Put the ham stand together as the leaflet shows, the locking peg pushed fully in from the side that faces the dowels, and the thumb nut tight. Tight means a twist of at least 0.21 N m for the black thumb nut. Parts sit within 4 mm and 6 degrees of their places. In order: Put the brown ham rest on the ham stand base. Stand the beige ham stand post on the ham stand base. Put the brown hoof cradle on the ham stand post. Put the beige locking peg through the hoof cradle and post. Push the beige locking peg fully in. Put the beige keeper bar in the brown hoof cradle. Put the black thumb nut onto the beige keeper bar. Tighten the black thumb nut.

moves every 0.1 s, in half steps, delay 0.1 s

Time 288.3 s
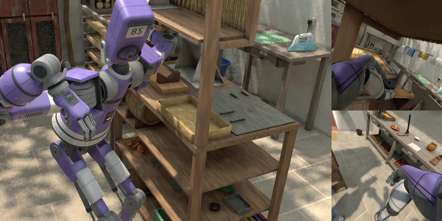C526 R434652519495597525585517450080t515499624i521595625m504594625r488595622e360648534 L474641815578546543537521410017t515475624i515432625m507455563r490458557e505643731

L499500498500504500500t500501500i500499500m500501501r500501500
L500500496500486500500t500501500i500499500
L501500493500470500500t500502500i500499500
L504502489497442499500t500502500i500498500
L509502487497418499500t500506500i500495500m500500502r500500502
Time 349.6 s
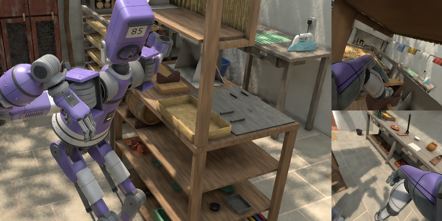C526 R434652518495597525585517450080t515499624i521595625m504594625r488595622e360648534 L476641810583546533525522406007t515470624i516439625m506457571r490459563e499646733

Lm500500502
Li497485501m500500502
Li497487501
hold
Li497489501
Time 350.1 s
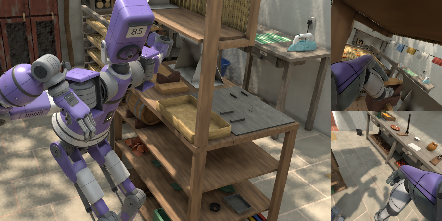C526 R434652519495597525585517450080t515499624i521595625m504594625r488595622e360648534 L476640810583546533525523406011t515470624i515433626m507457574r490460566e500646733

L497506504
L500506500i497490501
L501506497
L504506494i498492501
L505504491i498494500
L505504491i498497500
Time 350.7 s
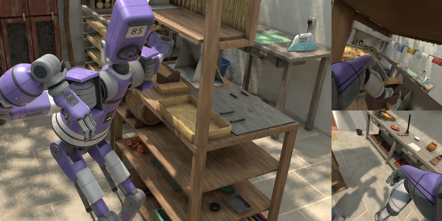C526 R434652519495597525585517450080t515499624i521595625m504594625r488595622e360648534 L477641809583546533525523406013t515471624i514429627m507457574r490460566e501647733

L507504490i499500500
L506502489i499502500
L506500489i500504499
L507500486i500505499
L503502488498488496500i500505499
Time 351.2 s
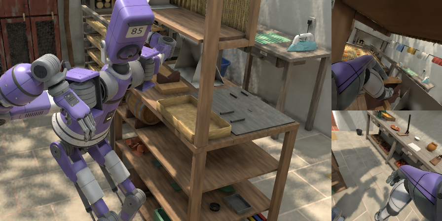C526 R434652519495597525585517450080t515499624i521595625m504594625r488595622e360648534 L478641806583546533526522406013t515471624i514429626m507457574r490460566e504647732

L498502490500470491500t500503500i500501499
L496504491500454487500
L497504488499446483500
L495504489499444483500t500504500i500497500
L494504492499442483500t500503500i500498500
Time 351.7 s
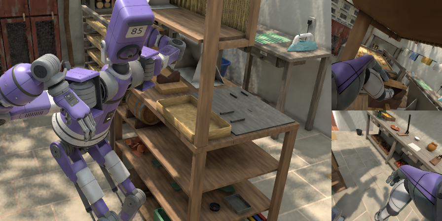C526 R434652519495597525585517450080t515499624i521595625m504594625r488595622e360648534 L478642804573538557554518418014t515473624i515433625m507457574r490460566e518649725

L494504496499442483500t500507500i500493500
L495504498499442483500t500502500i500498500
L495502503500446485500t500506500i500494500
L494502505500450487500t500506500i500495500
L494502505499460489500
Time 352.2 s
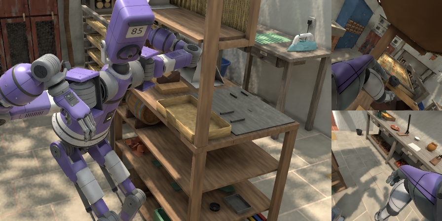C526 R434652519495597525585517450080t515499624i521595625m504594625r488595622e360648534 L474642804540530587590505456022t515479624i515427625m507457574r490460566e536650710

L495500504500466491500
L498498505500478496500
L499500503501490497500
hold
hold
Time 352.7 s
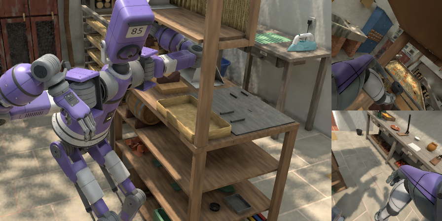C526 R434652519495597525585517450080t515499624i521595625m504594625r488595622e360648534 L473642805519527594598499480030t514484624i515423625m506457574r490460566e540649705

L507500506498496501500
L513498514499490503500
L515498522499486503500
L512502530500486500500t500499500
L509502529500488500500
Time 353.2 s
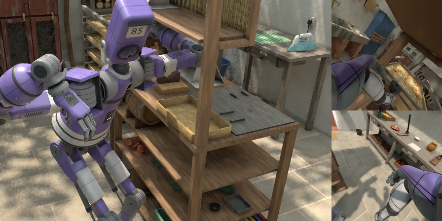C526 R434652519495597525585517450080t515499624i521595625m504594625r488595622e360648534 L474642808513528595599500487030t514484624i515423625m506457574r490460566e541647704

L505502524501492502500
L502500519t501494500i501505500r500500499
L501500513t500499500i500501500r500499500
L501500506t501493499i501507499m500500499r500500499
Lt500502500i500498500m500500501r500500501
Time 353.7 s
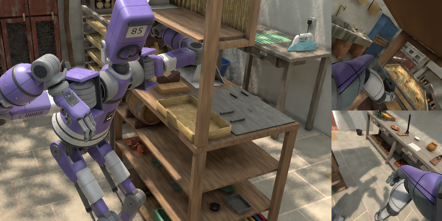C526 R434652519495597525585517450080t515499624i521595625m504594625r488595622e360648534 L475642814507528596600500493025t515481624i515425625m506457574r490460566e540646706

Lm500500501
hold
Lt500501500i500499500
L498502501499510498500t500493500i500507500m500500499r500500499
L496502502499520498500t500498500i500501500
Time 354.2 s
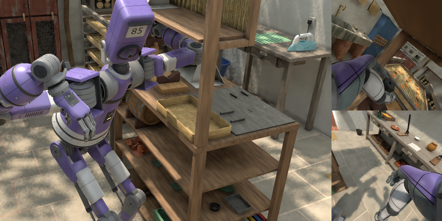C526 R434652519495597525585517450080t515499624i521595625m504594625r488595622e360648534 L475642814507528596600500493027t515482624i515424625m506457575r490460566e539646706

L496498502500516500500t500496500i500504500
Lt500497500i500504500
L502500499i500504500m500500501r500500501
Lt500497500i500504500
Lt501493499i501507499m500500499r500500499
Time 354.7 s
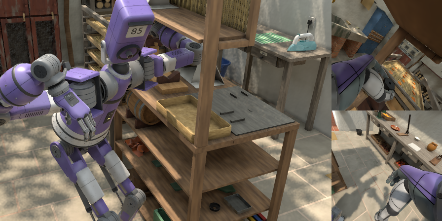C526 R434652519495597525585517450080t515499624i521595625m504594625r488595622e360648534 L475642814517528595599500483018t515476624i515430625m507457574r490460566e538647708

Lt501484496i502516496m500500497r500500497
Lt502476492i503524492
L500500500500502500500i503523492m500500497r500500497
L498500501500510500500t502476493i503524492m500500497r500500497
L496502500500520500500m500500497
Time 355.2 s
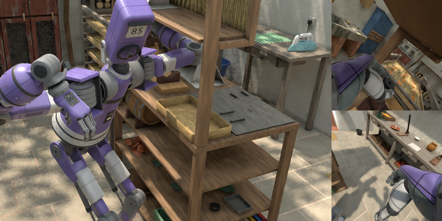C526 R434652519495597525585517450080t515499624i521595625m504594625r488595622e360648534 L475642814518528594598500481014t515473624i515432625m507457571r490460563e538647708

L494502501500530500500t502477493i503523492m500500497r500500497
L495500503500534500500t501480494i503520494m500500497
L495500503500536500500t500484496i502514497m500500497r500499497
L496500502500534500500t499486496i502511498m500500497
L498500501500526500500t499487497i502509499m500500497r500499498
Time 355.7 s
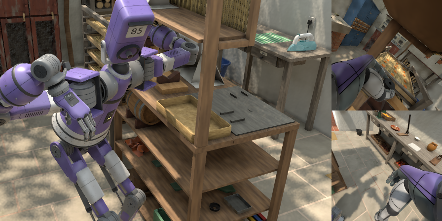C526 R434652519495597525585517450080t515499624i521595625m504594625r488595622e360648534 L475642814542528586590500456016t516476625i515433624m507457566r490459558e532649714

L501500502500516500500t499489497i502508499m500499498r500499498
L501500502500508500500t498490498i501507499
Lt498492498i501506499m500499499r500499499
Li501505499m500499500r500499500
Lt498493498m500500501r500500501
Lt498490498i501506499
Lt498486497i501510498
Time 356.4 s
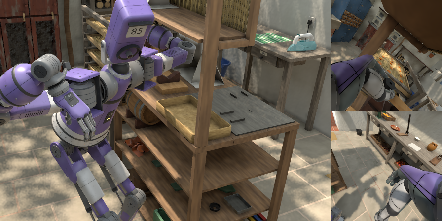C526 R434652519495597525585517450080t515499624i521595625m504594625r488595622e360648534 L475642814550528582585500448018t516477625i515432625m507455564r490458556e529649718

L500500500500506500500t499479494i502517495
L499502503500514500500t499478493i502518495r500499500
L499502503500518500500t499481494i503517495m500499499r500499499
L499502503500518500500i503515496
L499500503500514500500
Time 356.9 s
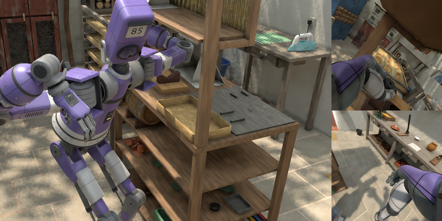C526 R434652519495597525585517450080t515499624i521595625m504594625r488595622e360648534 L474642814557528577581500441018t516476625i515433624m507455564r490457556e526649720

L500500500t499478494i503517496
Lt499474491i503520494
Lt499473491i503521494
Lt498475492
Lt498476492i503520494
Lt498478493i503518495
L502500499t498480494i503516496
Lt498481495i503515497
Lt497482495i502514497
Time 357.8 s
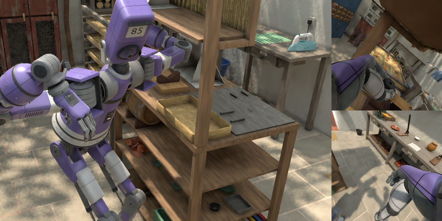C526 R434652519495597525585517450080t515499624i521595625m504594625r488595622e360648534 L475642814559528575579500438018t516476625i515432625m507455563r490457556e524649721

L503500501t497483495i502514497
Lt497484495i502513497
L503502501500504500500t497485496i502512498
L500502500500512500500
L499502503500520500500t497482495i502515497
L498502505500528500500t498483495
L496502506499530498500t500488497i502511497
L496502506499526498500t501495499i501505499r500500501
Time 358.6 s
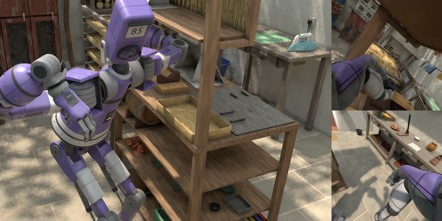C526 R434652519495597525585517450080t515499624i521595625m504594625r488595622e360648534 L475642814570528566568500427014t513473624i515433625m507455563r490457556e519648724

L500502504500520500500i501504499m500501501r500501501
L501502502500514500500t501494499i500503499m500501502
Lr500501501
hold
Lm500500501r500500501
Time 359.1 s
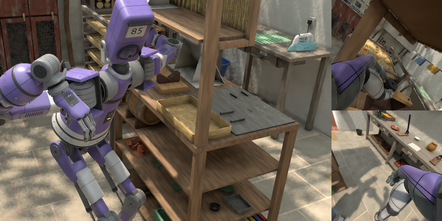C526 R434652519495597525585517450080t515499624i521595625m504594625r488595622e360648534 L475642814578528556559500419014t514473624i516433625m507456565r490458557e511648729

Lt501496499i500503500r500500501
Lt500499500i500501500
Lt500501500i500499500m500500499r500500499
Lt500501500r500500499
Lt500502500i500498500
Lt500503500i500497500
Lt500507500i500493500m500500502r500500501
Lt501511500i500487500m500501505r500501505
Li500487500m500501507
Li499493500m500500506r500501505
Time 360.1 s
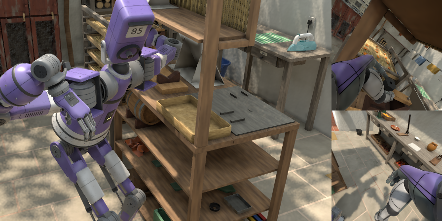C526 R434652519495597525585517450080t515499624i521595625m504594625r488595622e360648534 L475642814578528556558500419026t514481624i516424625m507456567r490458559e511648729

Li499500500m500500504r500501504
hold
Lm499500502r500500502
hold
Lm500500501r500500501
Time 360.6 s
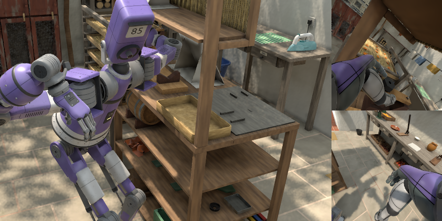C526 R434652519495597525585517450080t515499624i521595625m504594625r488595622e360648534 L475642814578528556558500419034t514487624i515419625m506457573r490460565e511648729

hold
hold
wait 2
L498500501
hold
hold
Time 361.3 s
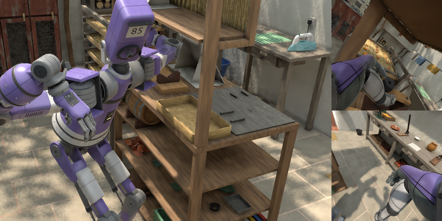C526 R434652519495597525585517450080t515499624i521595625m504594625r488595622e360648534 L474642814578528556559500419034t514487624i515419625m506457574r490460566e511648729

hold
L490500493
L480500485
L469498477
L464498470501498502500
L458500462501490502500
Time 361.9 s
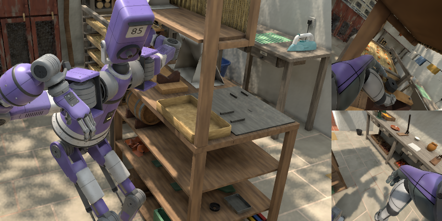C526 R434652519495597525585517450080t515499624i521595625m504594625r488595622e360648534 L471642812578528556559500419034t514487624i515419625m506457574r490460566e510648729

L455502455500486500500
L452504449499484498500
L451506446500482500500
L451508443498482501500
L456508443498482501500
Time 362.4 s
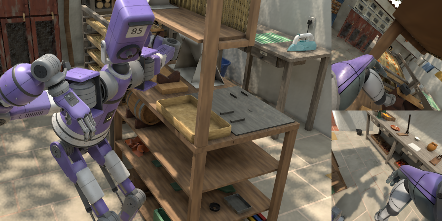C526 R434652519495597525585517450080t515499624i521595625m504594625r488595622e360648534 L458643799570528566569500427034t514487624i515419625m506457574r490460566e510649729

L462508447500484500500
L472508458500488500500
L485506476500492500500
L494502492
hold
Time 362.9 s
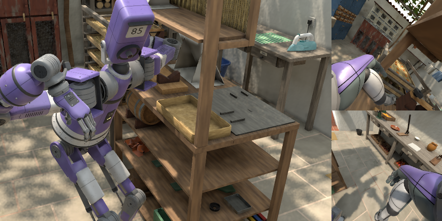C526 R434652519495597525585517450080t515499624i521595625m504594625r488595622e360648534 L449645788560528575578500437034t514487624i515419625m506457574r490460566e510649729

hold
hold
hold
hold
hold
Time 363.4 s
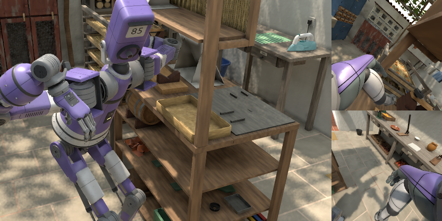C526 R434652519495597525585517450080t515499624i521595625m504594625r488595622e360648534 L449645787560528575578500437034t514487624i515419625m506457574r490460566e510649729

hold
hold
hold
hold
hold
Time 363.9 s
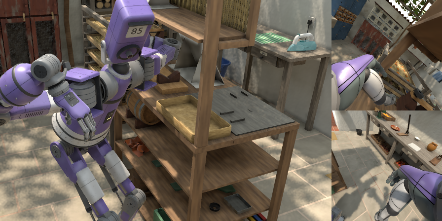C526 R434652519495597525585517450080t515499624i521595625m504594625r488595622e360648534 L449645787560528575578500437034t514487624i515419625m506457574r490460566e510649729

done
